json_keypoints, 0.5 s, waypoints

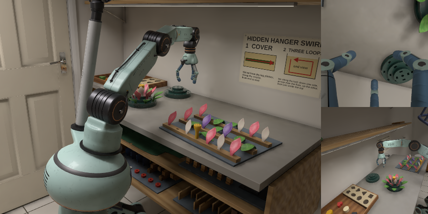R 506 369 139, 0 0 -100, -15 99 0, 88, tips 0 -52 147, 45 26 146, -45 26 146. Base. Camera -249 -1026 499, 37 87 -32, 92 -38 2
{"arm": {"points": [505.4, 368.6, 259.1, 513.7, 315.3, 139.1, 497.9, 422.1, 139.1], "thumb": [0.0, -52.2, 146.6], "index": [44.9, 25.8, 146.4], "middle": [-44.9, 25.8, 146.5]}, "base": [0.0, 0.0, 0.000]}

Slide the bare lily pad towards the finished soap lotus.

{"arm": {"points": [505.3, 368.7, 258.2, 513.5, 315.2, 138.2, 497.6, 422.3, 138.2], "thumb": [0.0, -52.7, 146.5], "index": [45.2, 25.8, 146.5], "middle": [-45.2, 25.8, 146.5]}, "base": [5.5, 82.3, 0.002]}
